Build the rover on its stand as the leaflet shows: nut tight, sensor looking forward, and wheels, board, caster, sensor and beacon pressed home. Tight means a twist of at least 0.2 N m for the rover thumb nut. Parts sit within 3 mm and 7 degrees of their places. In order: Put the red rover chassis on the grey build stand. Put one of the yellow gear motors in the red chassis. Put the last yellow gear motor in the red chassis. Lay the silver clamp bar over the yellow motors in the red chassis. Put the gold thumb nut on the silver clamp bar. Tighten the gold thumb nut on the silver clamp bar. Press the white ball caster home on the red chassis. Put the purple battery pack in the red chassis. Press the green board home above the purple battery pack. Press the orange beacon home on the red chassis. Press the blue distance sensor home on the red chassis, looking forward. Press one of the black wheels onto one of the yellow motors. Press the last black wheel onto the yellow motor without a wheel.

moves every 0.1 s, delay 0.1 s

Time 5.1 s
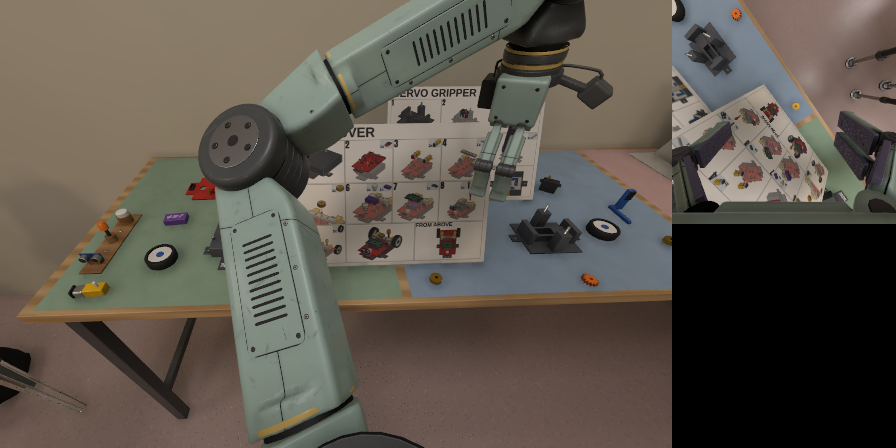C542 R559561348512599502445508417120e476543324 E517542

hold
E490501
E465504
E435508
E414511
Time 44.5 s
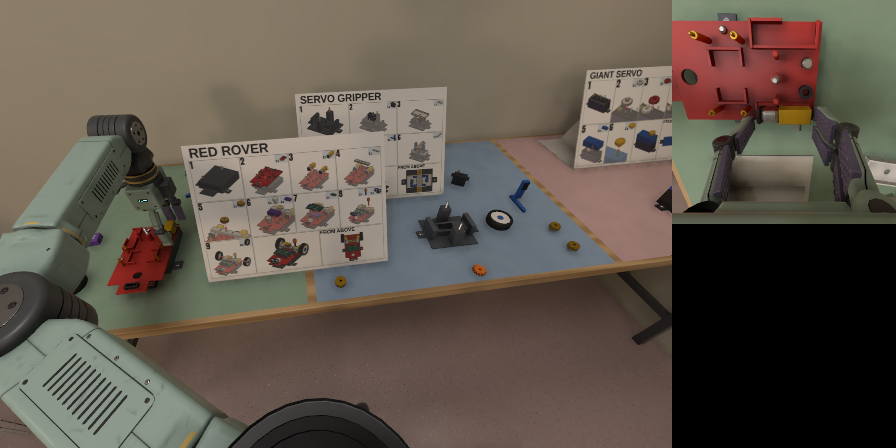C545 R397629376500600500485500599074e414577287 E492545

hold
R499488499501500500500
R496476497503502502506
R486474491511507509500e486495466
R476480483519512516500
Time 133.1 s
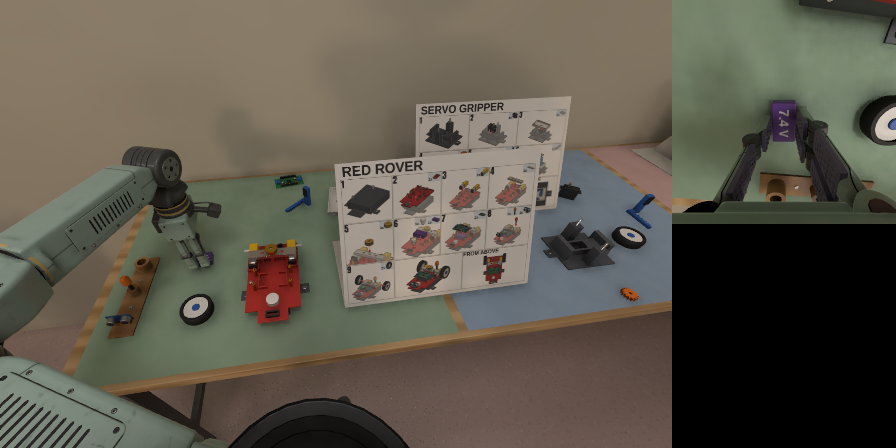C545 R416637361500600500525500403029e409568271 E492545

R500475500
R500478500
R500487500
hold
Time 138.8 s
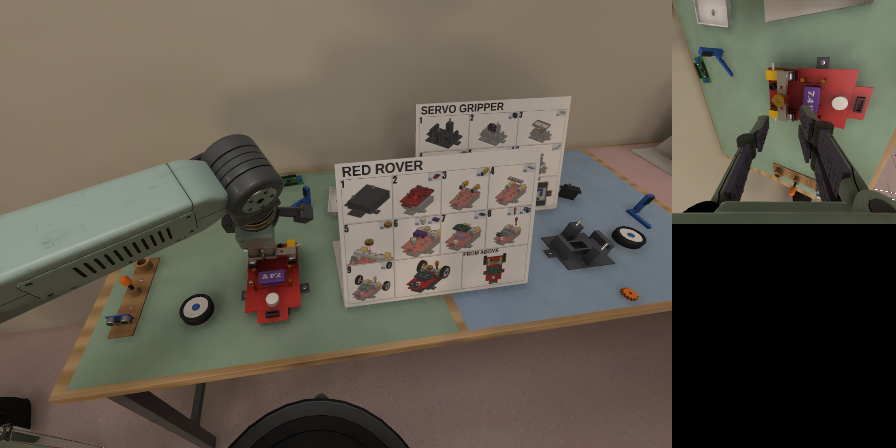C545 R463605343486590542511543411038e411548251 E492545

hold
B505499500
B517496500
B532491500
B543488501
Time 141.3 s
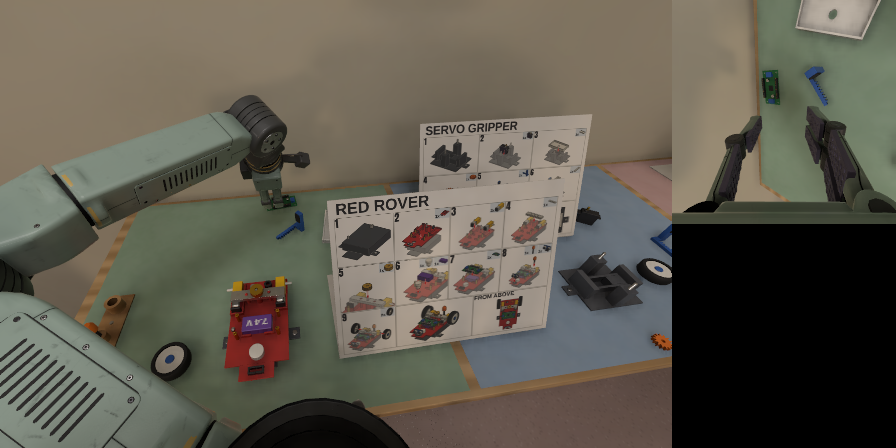C545 R459610393488588547520548415056e419556290 E492545

R496520545486498496500
R497521535482498495500
R498523527480498495500
R499525521482499495500
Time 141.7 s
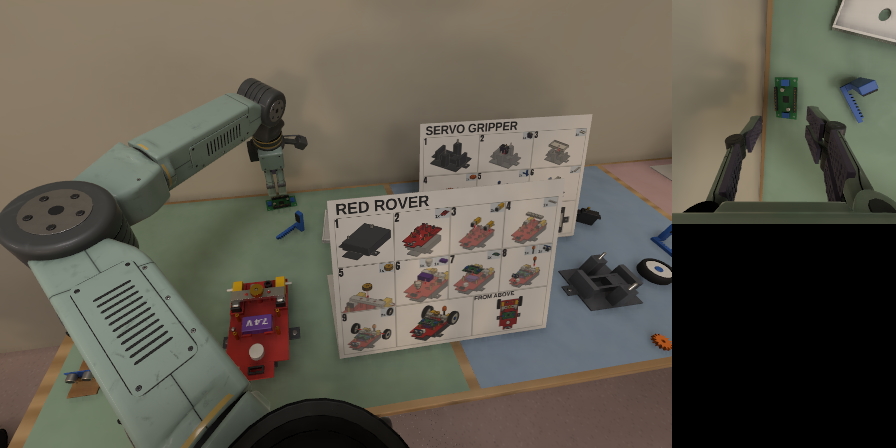C545 R457618411494597524526525407056e435563313 E492545

R500527514487499497500
R500528509491500498500
R499518504496500500500
hold
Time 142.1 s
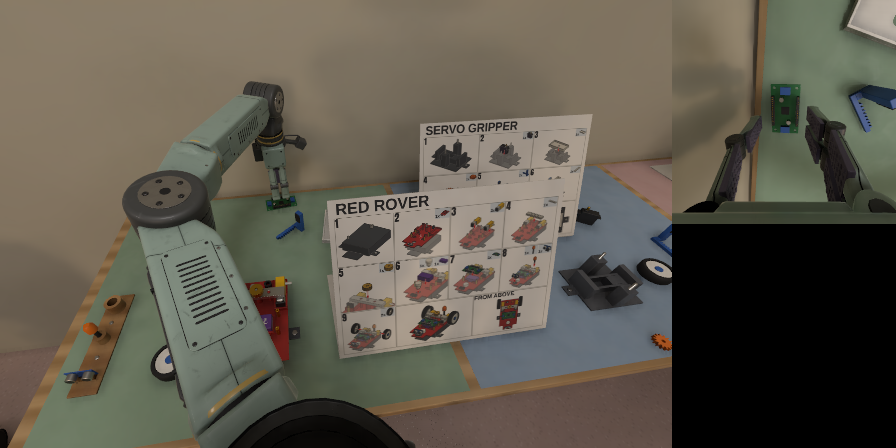C545 R457630416499600505527505404056e447570323 E492545

hold
R500499500500500500500
R500500500
hold
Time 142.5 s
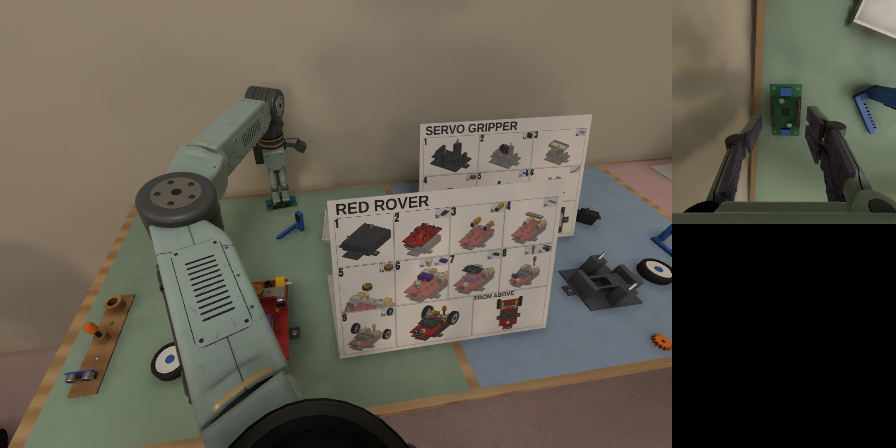C545 R457630416498600505527505404056e447570323 E492545

hold
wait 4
R500507499
R499515499
R499518499
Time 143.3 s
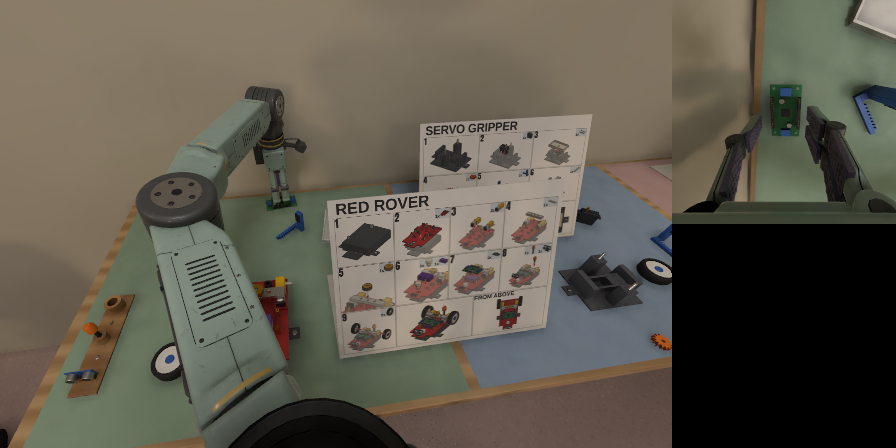C545 R457632416498600505528505404056e446571323 E492545

R500516500
R500512500
R500508500
hold
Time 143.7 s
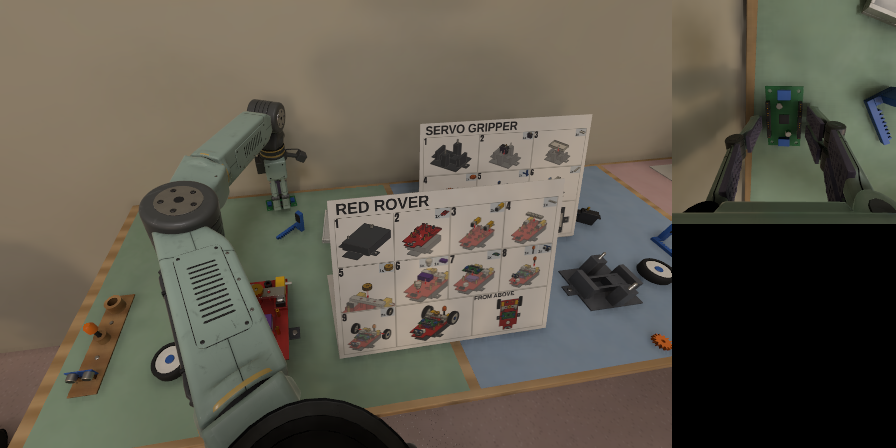C545 R457638416498600505527505404056e446574323 E492545

hold
R500500500500500500477
hold
hold
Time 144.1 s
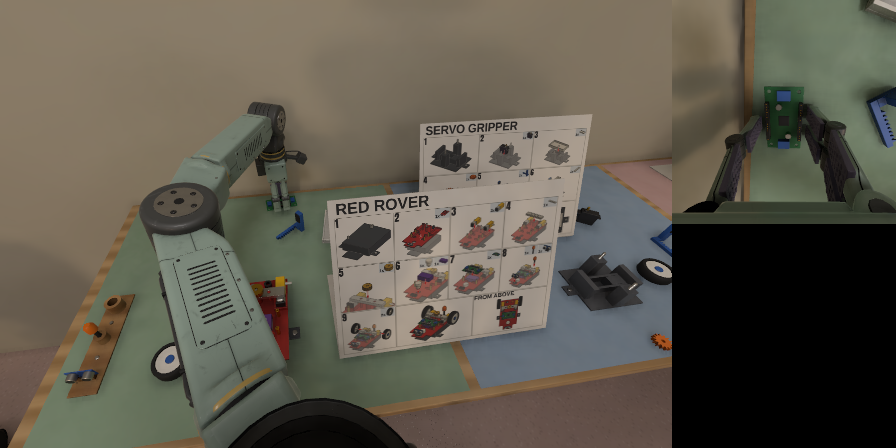C545 R457639416498600505528505404055e446574323 E492545

hold
hold
hold
hold
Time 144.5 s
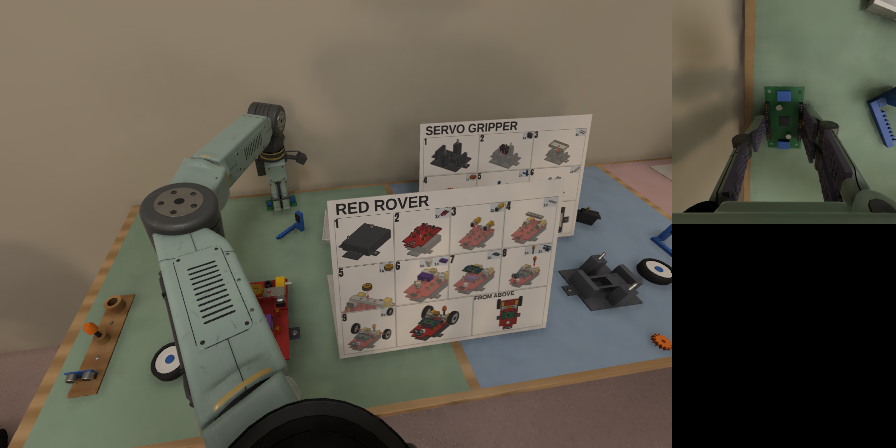C545 R457639416498600505527505404045e446574323 E492545

hold
R500498500
R500486499
R501471498501501500500
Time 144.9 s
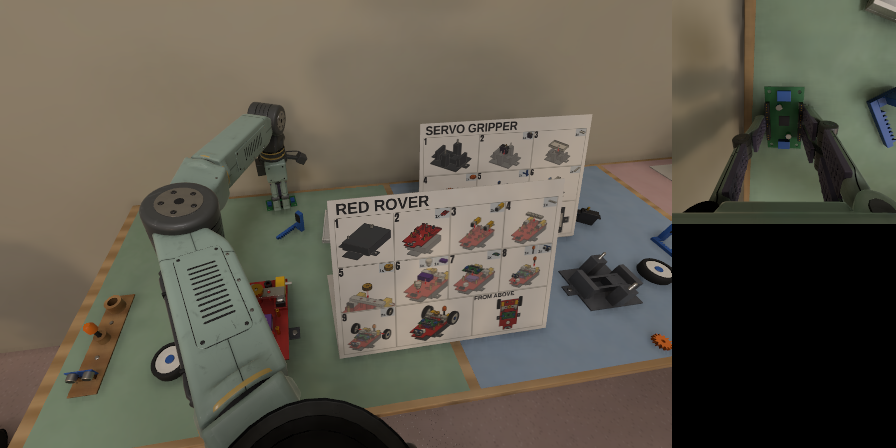C545 R457638416498600505527505404045e445573323 E492545

R502457492504500501500
R502453484506500501500
R502460476509500502500
R503473471511500502500
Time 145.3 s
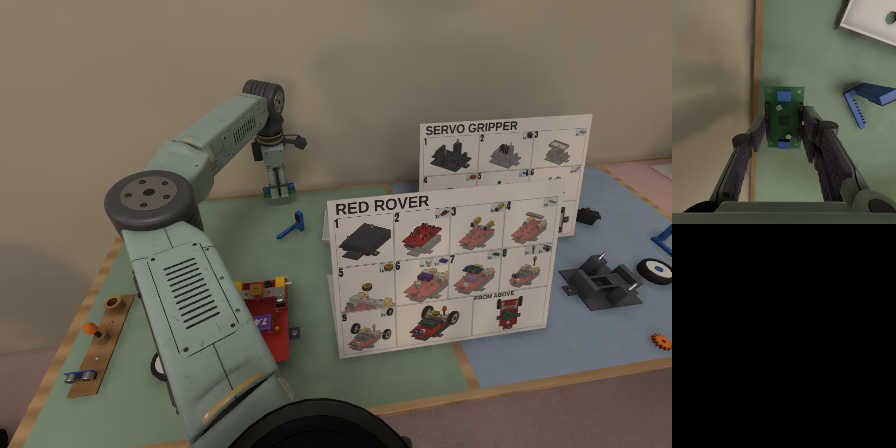C545 R457620411496599513527513405045e436562313 E492545

R504486470512500502500
R504494474510500501500
R503498485506500501500
R501500495
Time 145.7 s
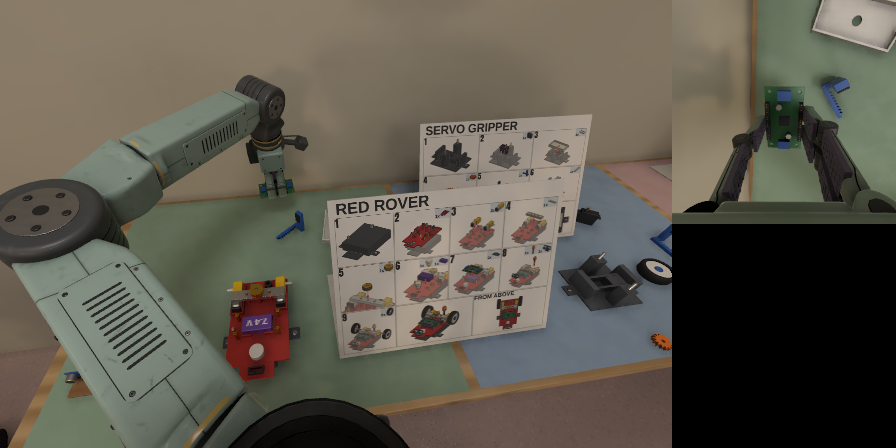C545 R459614399493595529526530408045e425557299 E492545

hold
hold
B499500500
B492495500
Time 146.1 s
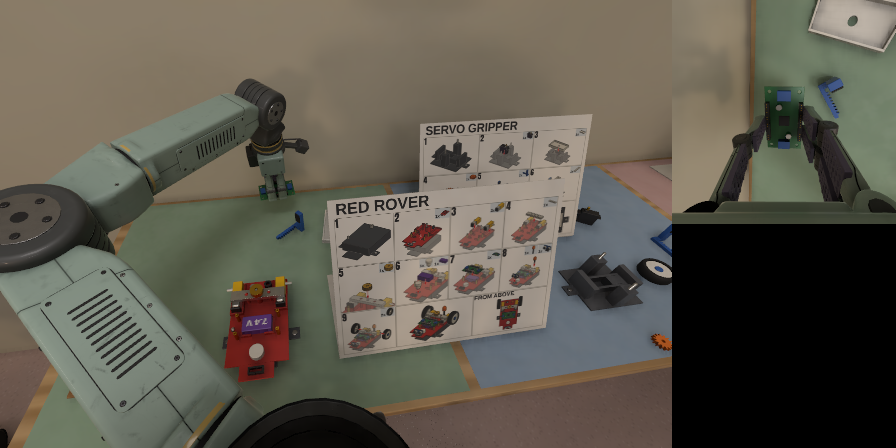C545 R459615399493595529526530408045e425557299 E492545

B479487500
B467479500
B459474500
B456472501
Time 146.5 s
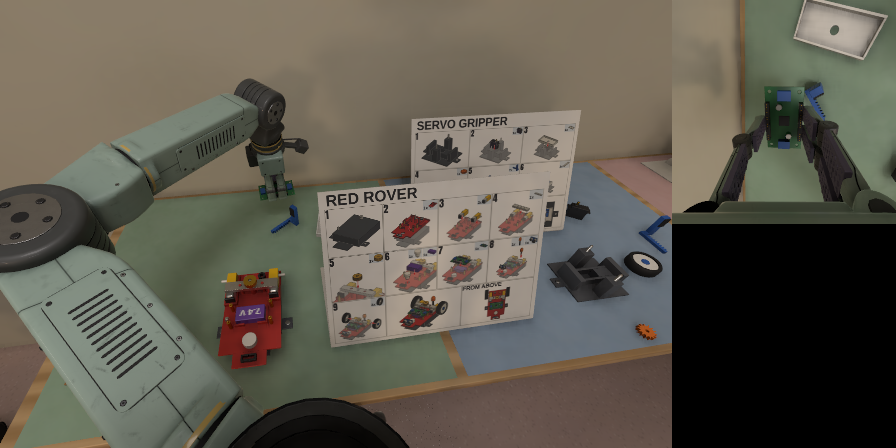C545 R459615399493595529526530408045e427557297 E492545

B460475501
B469481500
B483489500
hold
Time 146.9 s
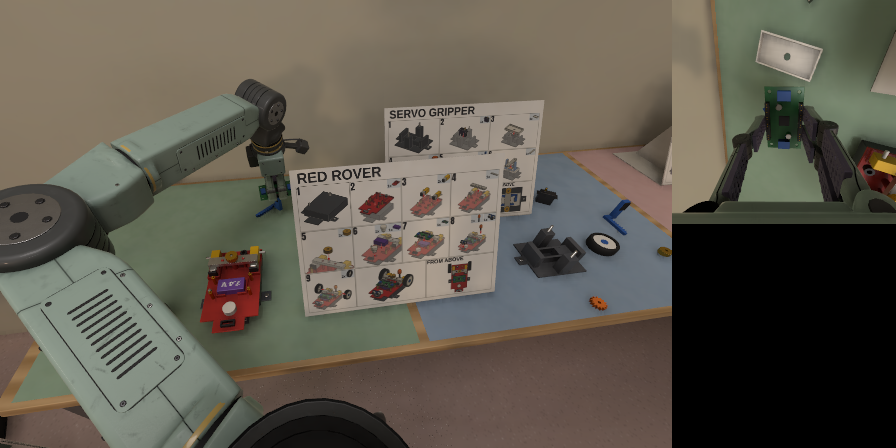C545 R459614399492595530526530408045e425557300 E492545

R498502501499500499500
R499501500
hold
R501499500
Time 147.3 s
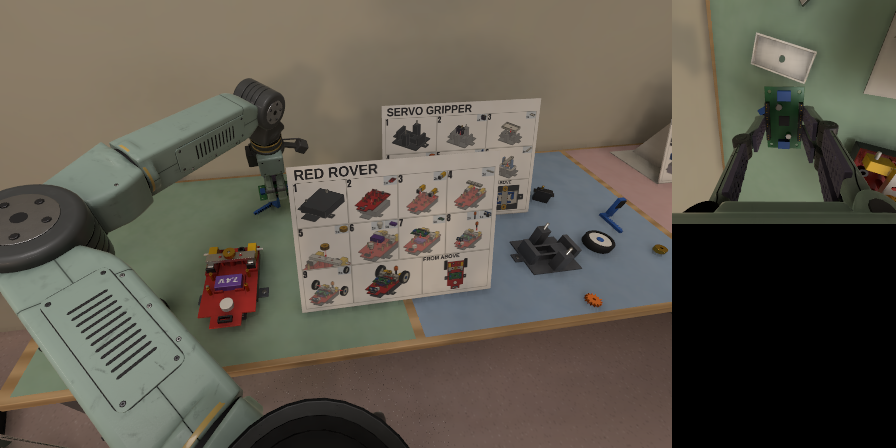C545 R459615399493596529526530408045e425557299 E492545

hold
hold
hold
R492490499506501502500
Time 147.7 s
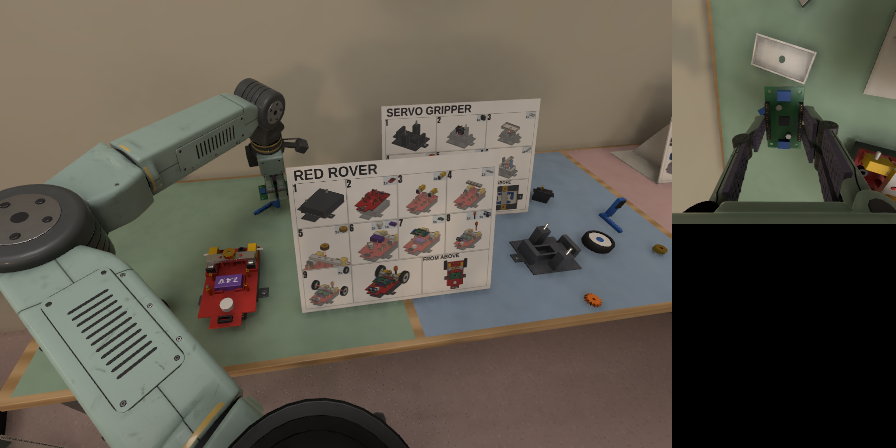C545 R459614399493596529526530408045e425557299 E492545

R481482498512502505500
R463483499516503508500
R453490498514503510500
R459497478507503509500
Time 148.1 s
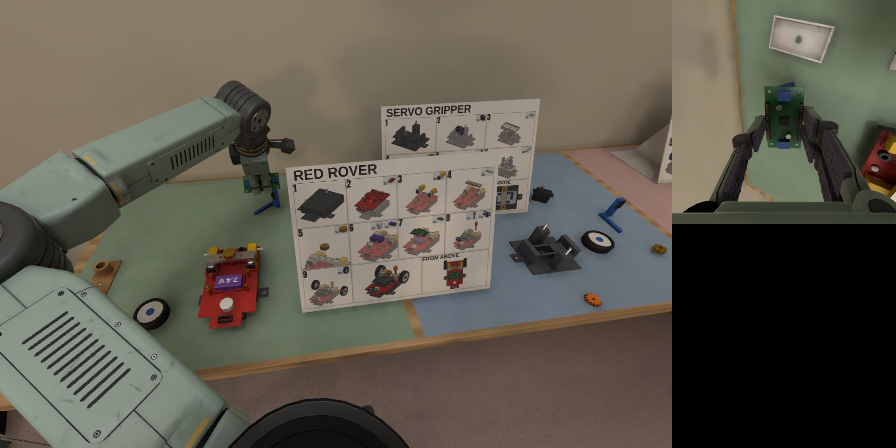C545 R445608398484587547519549415045e418555287 E492545

R473500454500502506500
R487502441495502503500
R495504439492501501500
R501506437488501498500
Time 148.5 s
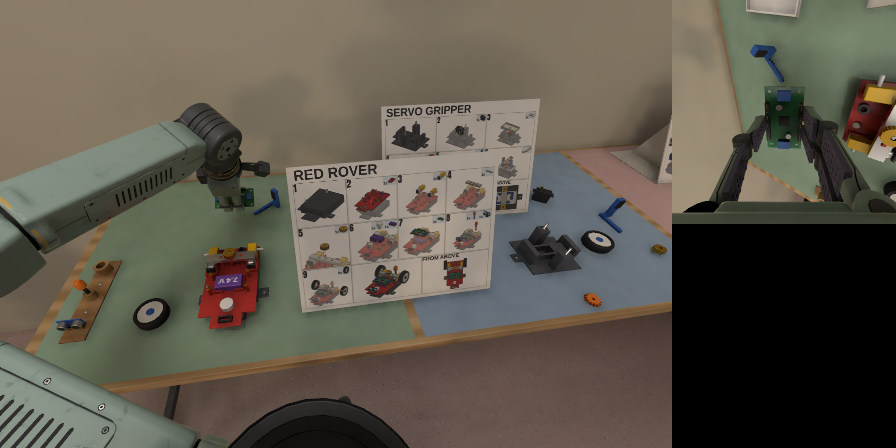C545 R438609376480587545513547413045e412551266 E492545

R505507436484501495500
R506508437480502493500
R506511439478502491500
R505515452480502490500
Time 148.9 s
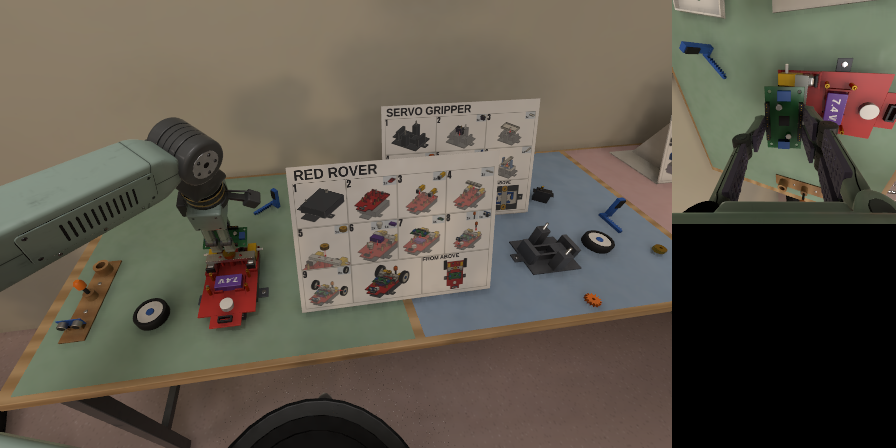C545 R440613349490597522514523404045e411549252 E492545

R503518465482501490500
R501513482489501494500
hold
R501500499
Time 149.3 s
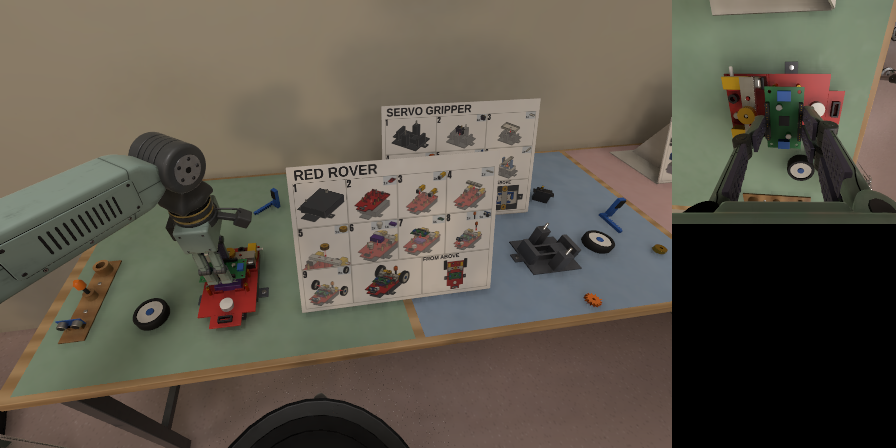C545 R441618339499600506513506401045e410552251 E492545

hold
hold
hold
R500500501
hold
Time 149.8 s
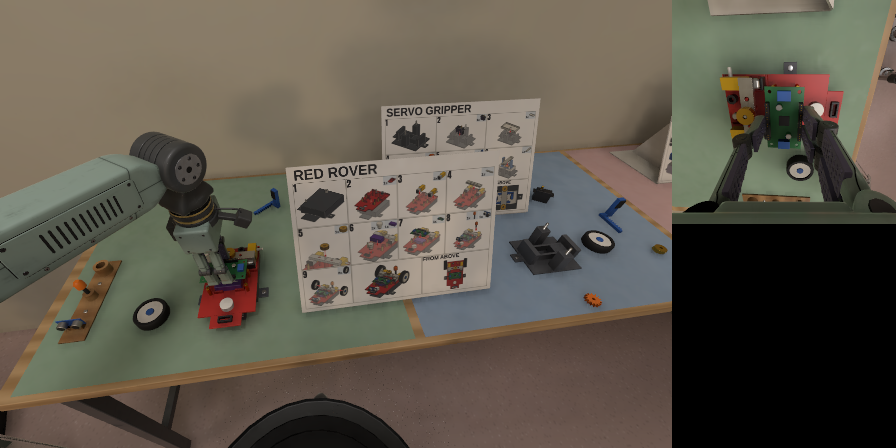C545 R441618339499600506513506401045e410552251 E492545

hold
hold
R500508500
R500516500
R501515500
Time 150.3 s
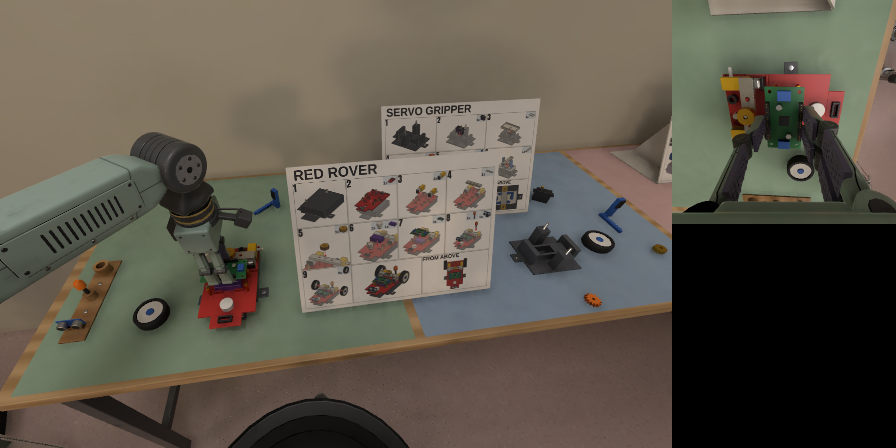C545 R441620339499600505513505401045e409553252 E492545

R500510500
R500509500
R500510500
R500507500
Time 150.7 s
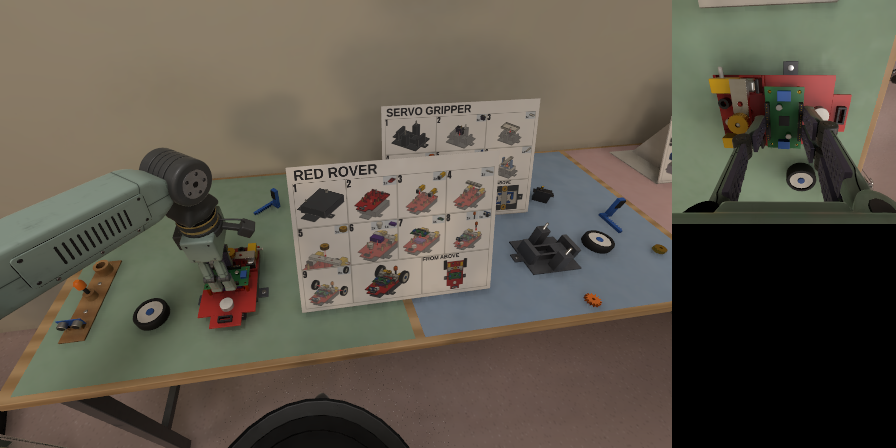C545 R441625339499600505513506401045e409555252 E492545

hold
R500501500
R500498500
R500497500
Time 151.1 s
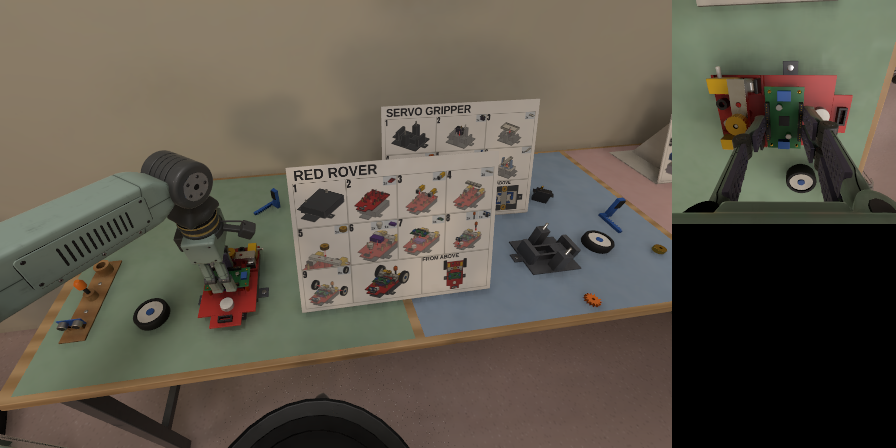C545 R441625339499600505513505401045e409555252 E492545

hold
hold
hold
R500500500
R500502500500500500514
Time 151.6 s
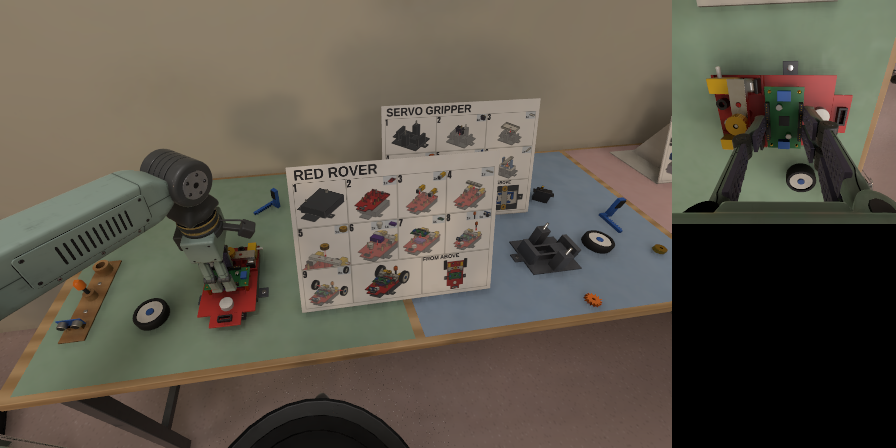C545 R441624339499600505513505401045e409555252 E492545

R500502500500500500510
hold
hold
R500500500
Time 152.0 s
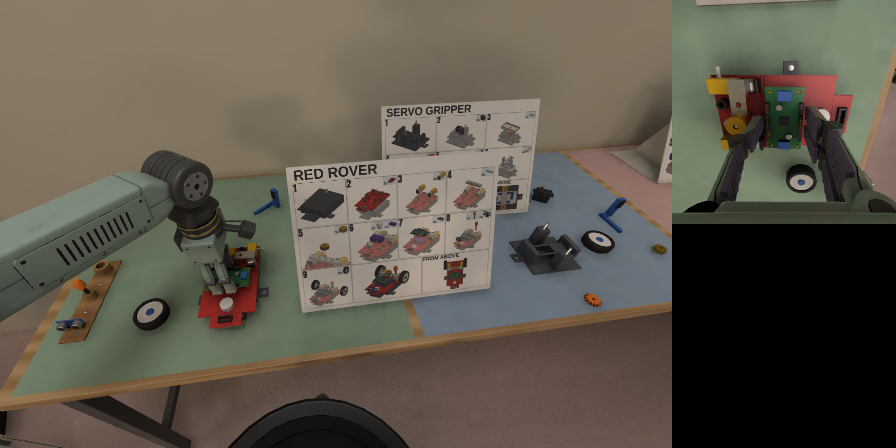C545 R441625339499600505513505401055e409555252 E492545

hold
hold
R495488500503497502500
R487478500507494504477
R472478500515488509500
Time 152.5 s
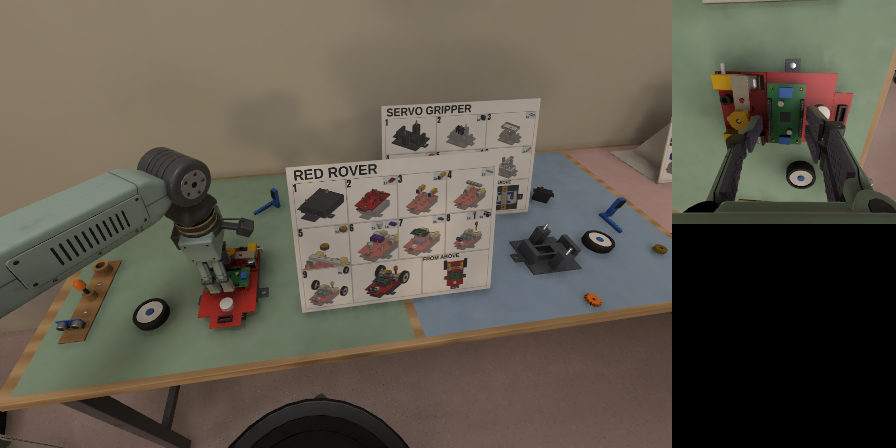C545 R438620339496599510517511402054e410552249 E492545

R458485500521482513500
R447489500522477512500
R442491499519475509500
R437494498514473504500
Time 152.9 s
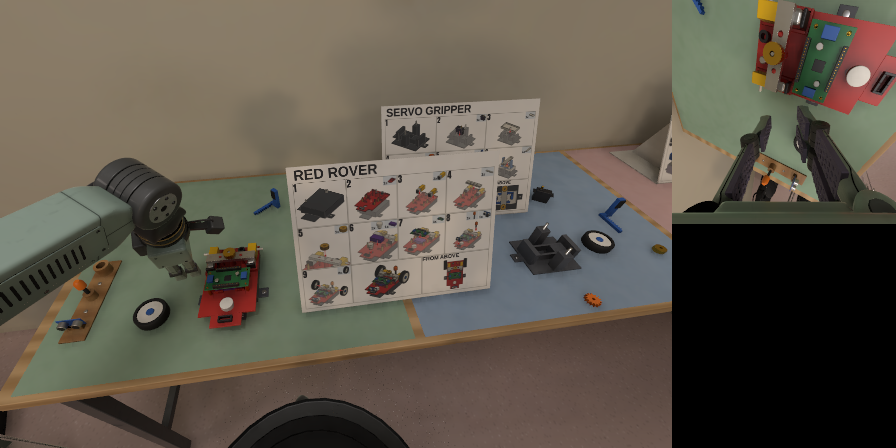C545 R417615339472590533542542420032e412550232 E492545

R437497498510473499500
R435500498508472496500
R437501498506474494500e495515501
R439503497501474488500
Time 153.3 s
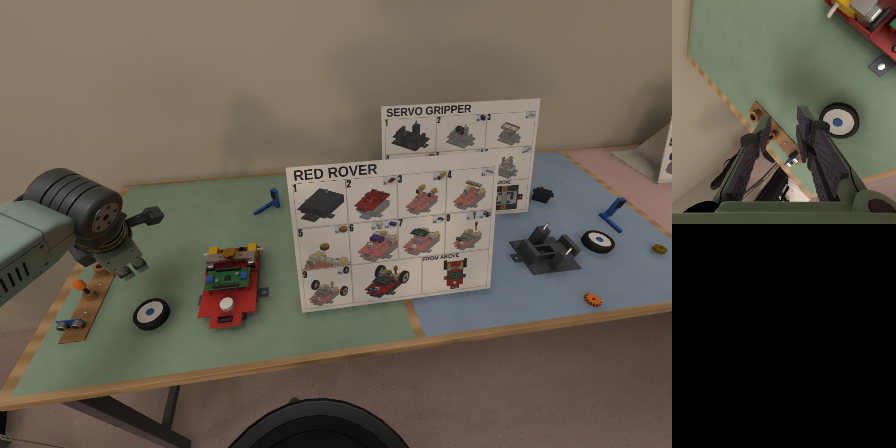C545 R390614338464588531571548448032e411555229 E492545

R445506497495476482500
R455507497490479478500
R466508498487484478500
R474509499488488481500
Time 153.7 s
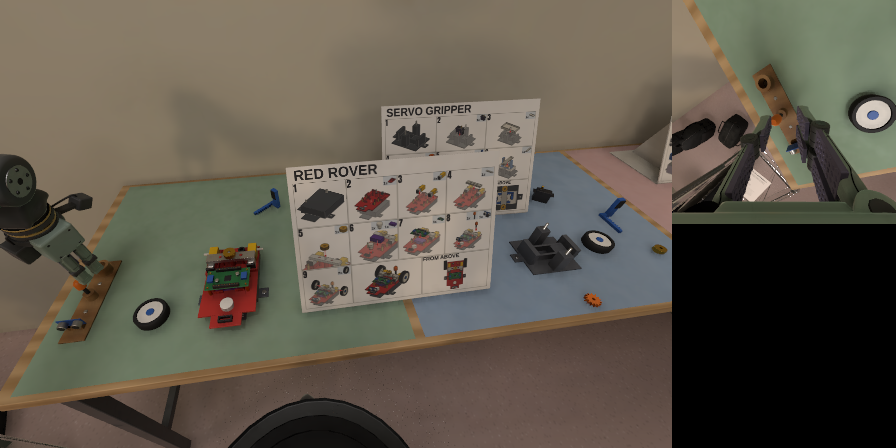C545 R370617336486598510594517470032e408559245 E492545

R482512499490490485500
R490509499493494492500
hold
hold
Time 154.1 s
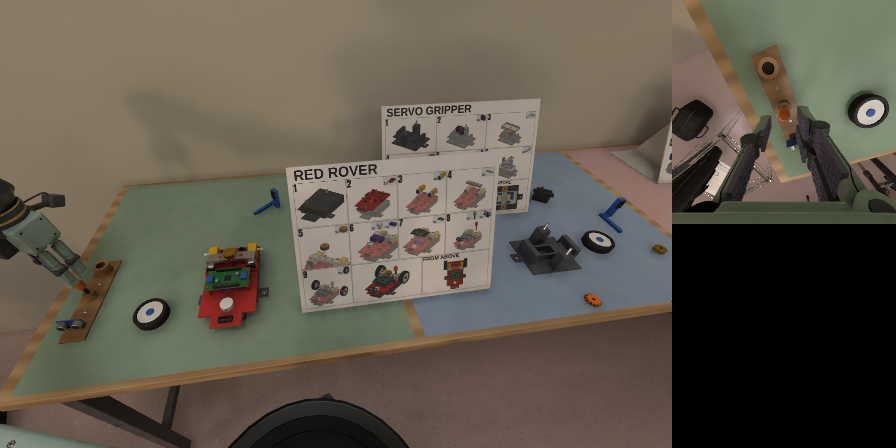C545 R364620336500600500598500479032e407563257 E492545

hold
R501511500
R501521500
R501522500
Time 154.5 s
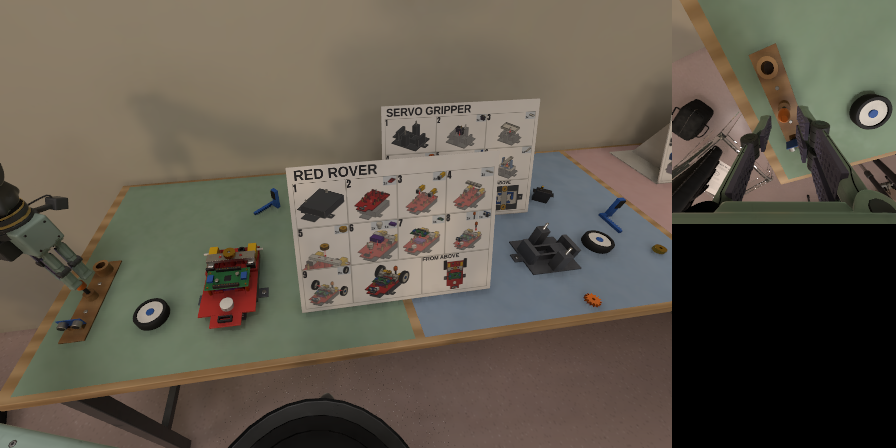C545 R365625336499600500598500478032e407564256 E492545

R500514500
R500507499501500500500
hold
R500500500
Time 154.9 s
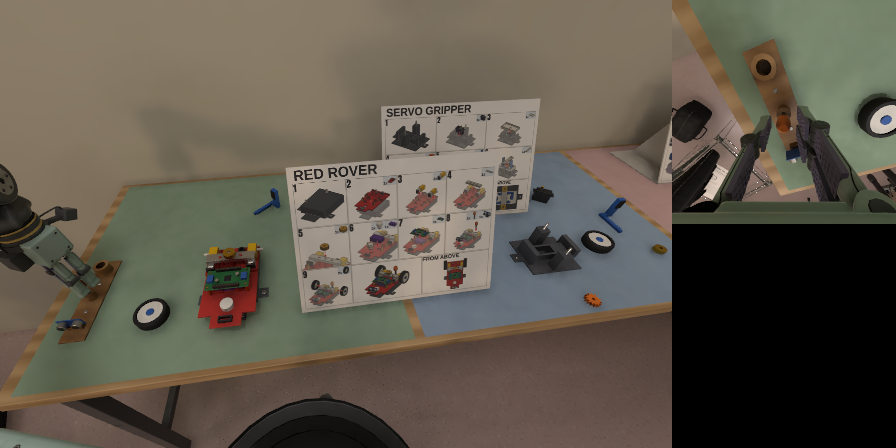C545 R365629336499600500598501478032e407566255 E492545

R500500501500500500475
R500500500
hold
hold
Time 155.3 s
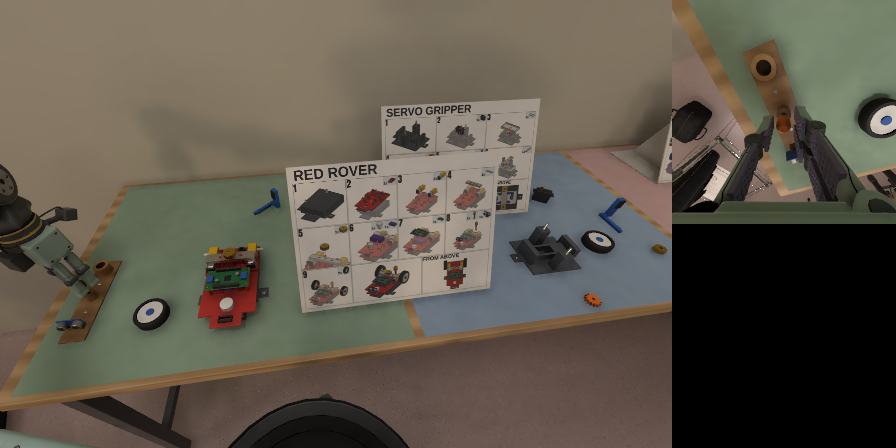C545 R365629336499600500598501478018e407566255 E492545

hold
hold
hold
hold
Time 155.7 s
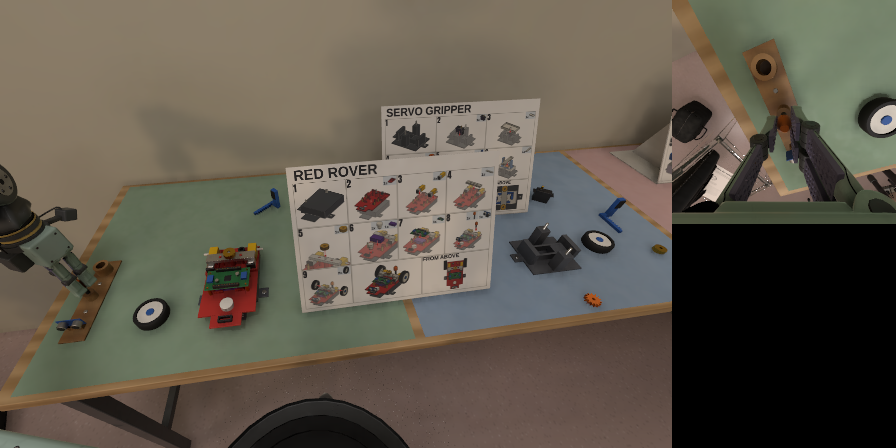C545 R365628336499600500598501478016e407566255 E492545

R500498500
R500489500
R500479500
R500473500
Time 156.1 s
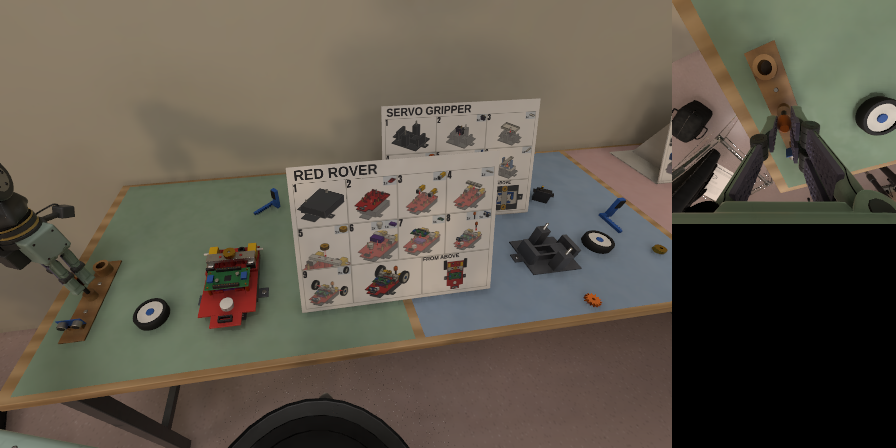C545 R365624336499600500598501478016e407564255 E492545

R500474500
R501483500
hold
hold
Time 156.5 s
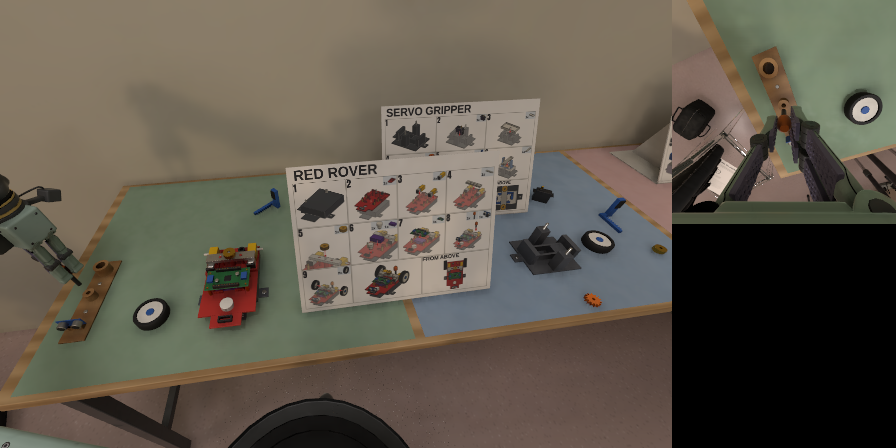C545 R365616336499600500598501478016e408561256 E492545

hold
hold
R506493503503500505500
R513486506508500510500
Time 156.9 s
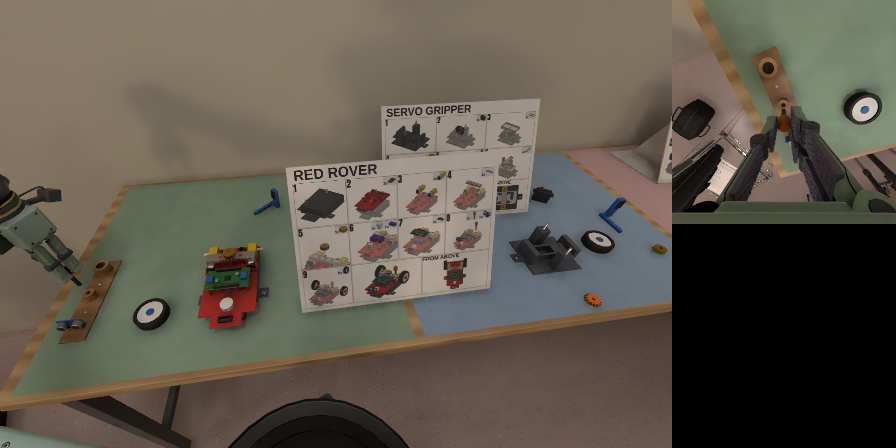C545 R366616336497600502598503478016e408560254 E492545

R522484509512500516500
R530487511516500519500
R540491515518501518500
R549491518518501515500e505493472
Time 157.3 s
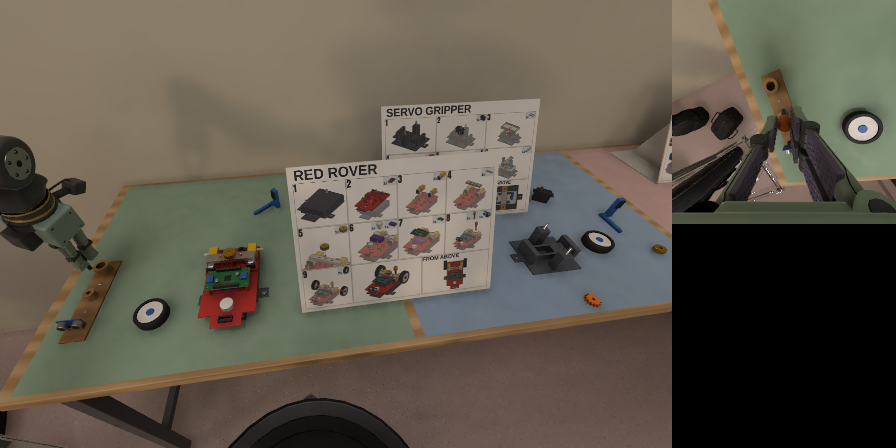C545 R378610341471593523593534482016e410553238 E492545

R555493519513501508500
R557496520508502501500
R558498520505502496500
R559500520503502494500
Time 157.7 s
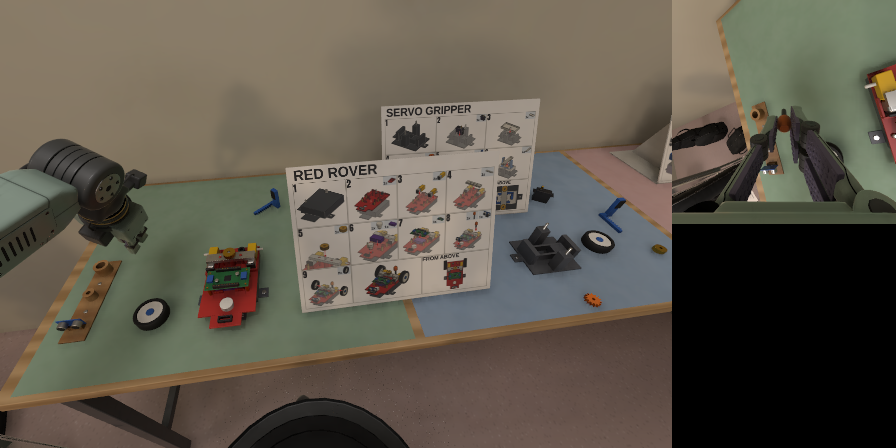C545 R403608350466587537590541486016e411551238 E492545

R560502519499501491500
R559504519493501488500
R556506518484501484500
R553508516477501481500
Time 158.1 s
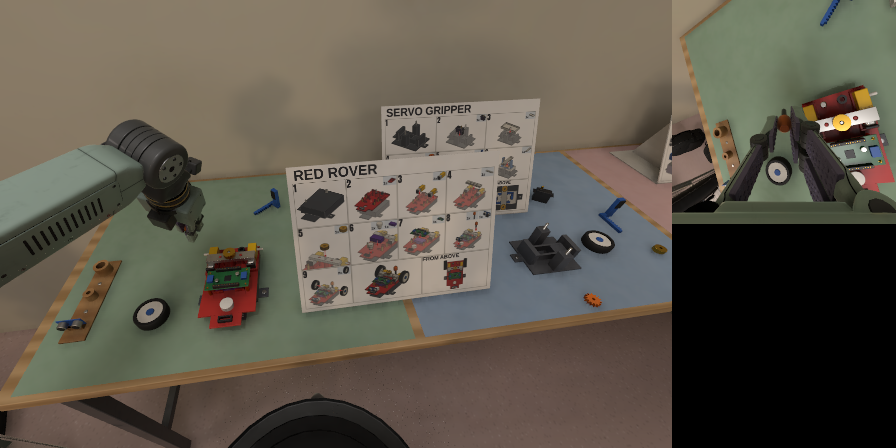C545 R428609358482594528596524482016e411550255 E492545

R544511512476500483500
R532513508480500487500
R517508504489500493500
R505503501
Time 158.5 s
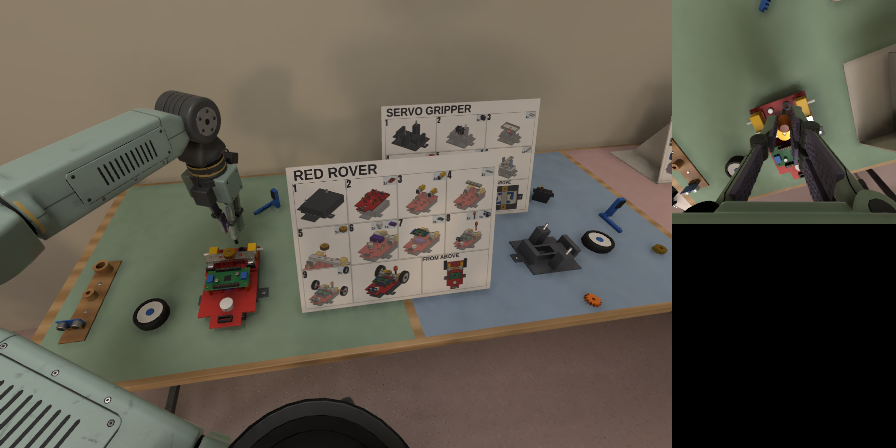C545 R442614362501600500598499479016e414552275 E492545

R500500500500500500500
hold
R499502500
R499508500
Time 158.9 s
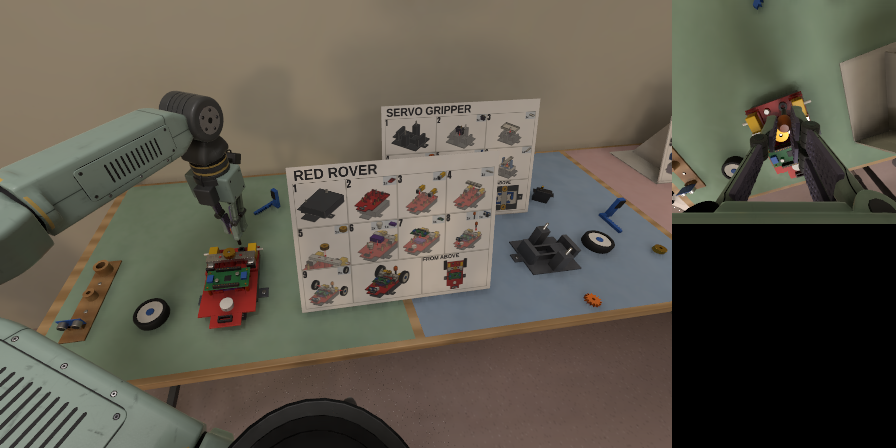C545 R442614362501600500598499479016e414553275 E492545

R498513501
R499513501499501500500
R500511501
R500511500500500500500
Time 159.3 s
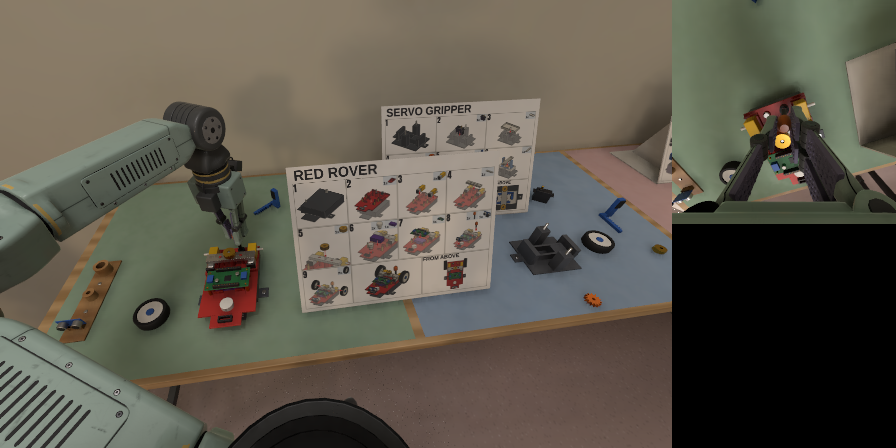C545 R442619362501600499598499478016e414555276 E492545

R500512500
R499508500
hold
R499502500
